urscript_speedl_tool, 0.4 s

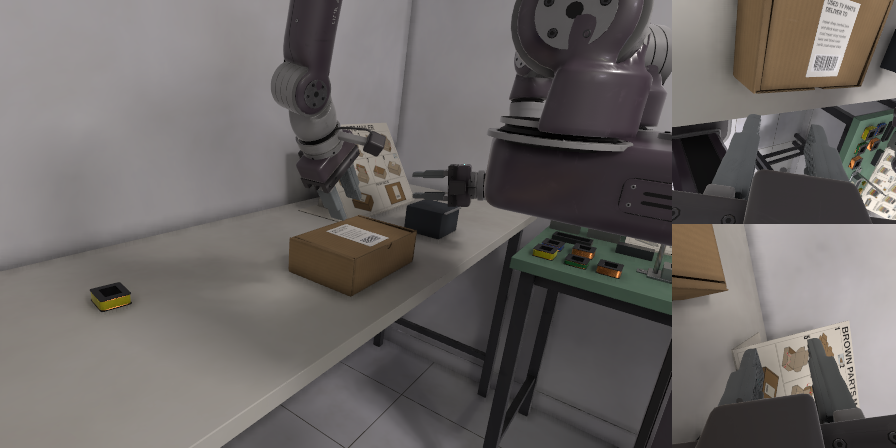R 216 214 1030, -92 13 36, -11 -99 9, 40. L 29 188 717, 34 82 47, 50 -58 65, 40. Base. Camera 379, 2 30 95, 100 -7 0

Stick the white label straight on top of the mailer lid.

halt
